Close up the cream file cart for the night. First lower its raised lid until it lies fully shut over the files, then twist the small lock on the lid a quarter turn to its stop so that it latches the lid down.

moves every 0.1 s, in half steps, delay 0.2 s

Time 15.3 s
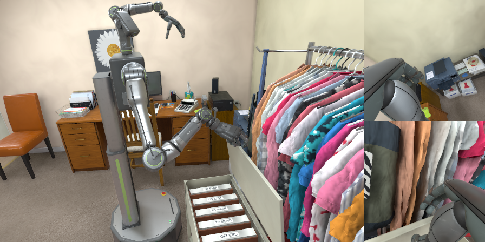C524 R568645488539589522577481440054t518520648i528591649m507591649r488548579l474546571e460636448 L490510696500600500403500477114t518513647i525376648m505376649r485375645l467377622e379465696

R484510504501504493500
R456510498499504489500
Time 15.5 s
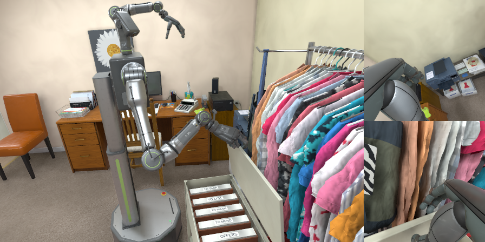C524 R568648491542588522576479438054t518520648i528591649m507591649r488548579l474546571e457641454 L490510696500600500403500477114t518513647i525376648m505376649r485375645l467377622e379465696

R428516492497506486500
R409522489498508483500
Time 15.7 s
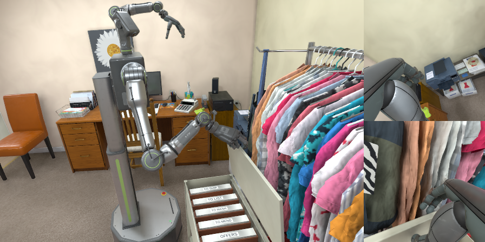C524 R568649491543587522575478438054t518520648i528591649m507591649r488548579l474546571e456642455 L490510696500600500403500477114t518513647i525376648m505376649r485375645l467377622e379465696

R395532484499512480500
R387542482499514480500m499497499
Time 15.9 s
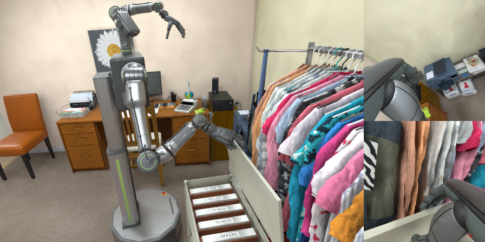C524 R562650490548585520573474437055t518520648i528591649m508593650r488548579l474546571e443645457 L490510696500600500403500477114t518513647i525376648m505376649r485375645l467377622e379465697

R389550481498514483500
R391556480498514487500
